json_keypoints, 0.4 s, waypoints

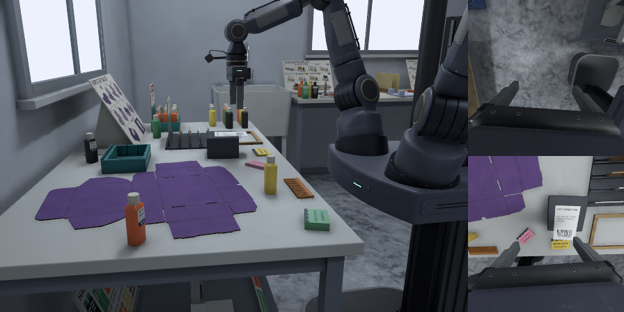R 434 -296 193, 0 0 -100, 0 -100 0, 110. L 183 567 158, 0 0 -100, 0 -100 0, 110. Base. Camera 663 909 353, -17 -95 -27, -98 18 0
{"right": {"points": [434.4, -295.9, 313.0, 434.1, -231.1, 192.9, 434.2, -361.1, 193.0]}, "left": {"points": [182.8, 567.3, 278.5, 182.6, 502.2, 158.5, 182.6, 632.2, 158.4]}, "base": [0.0, 0.0, 0.000]}

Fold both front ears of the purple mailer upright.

{"right": {"points": [435.0, -295.2, 255.4, 435.2, -230.3, 135.3, 435.2, -360.3, 135.5]}, "left": {"points": [185.0, 563.4, 221.6, 185.2, 498.3, 101.7, 185.2, 628.3, 101.5]}}
